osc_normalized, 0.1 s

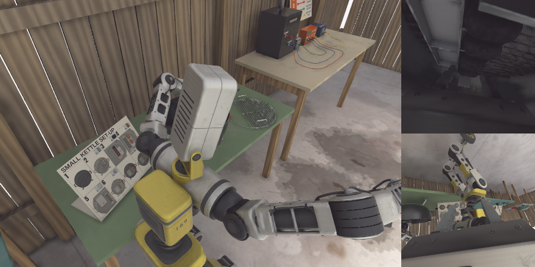R 272 -390 1057, -47 54 -69, -75 -66 0, 59. L 497 440 908, -1 63 -77, -100 -1 0, 59. Base. Camera -318 -426 1773, 54 55 -64, 71 -70 0

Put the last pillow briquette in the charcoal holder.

[0.000, 0.000, 0.000, 0.000, 0.000, 0.000, -0.07, 0.000, 0.001, 0.008, 0.000, 0.000, 0.000, -0.08, 0.000, 0.000, 0.000]
